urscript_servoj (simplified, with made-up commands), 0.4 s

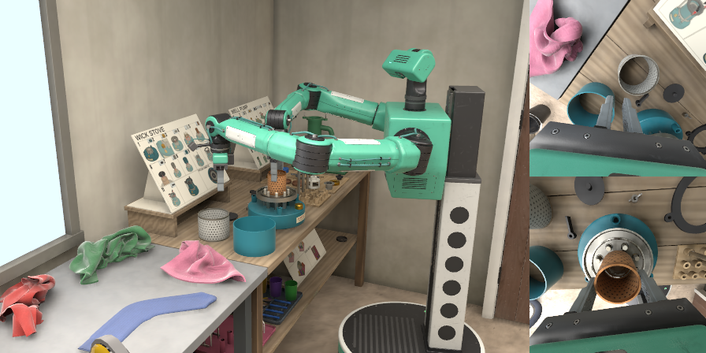R joints 104 6 -97 89 -76 85 89, 537 90 958, 0 0 -100, -14 -99 0, 68. L joints 100 43 -94 77 96 -95 -131, 695 318 982, 1 0 -100, 26 -97 0, 17. Torso joints 543. Base. Camera 256 2037 1570, 16 -94 -30, -99 -17 0
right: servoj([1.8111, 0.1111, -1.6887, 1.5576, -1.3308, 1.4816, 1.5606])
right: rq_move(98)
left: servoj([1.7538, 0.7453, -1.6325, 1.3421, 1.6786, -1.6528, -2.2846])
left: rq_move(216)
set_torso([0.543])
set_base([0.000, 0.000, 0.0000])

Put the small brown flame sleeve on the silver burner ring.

right: servoj([1.8043, 0.1116, -1.6937, 1.5593, -1.3379, 1.4739, 1.5616])
right: rq_move(121)
set_base([0.000, 0.000, 0.0002])
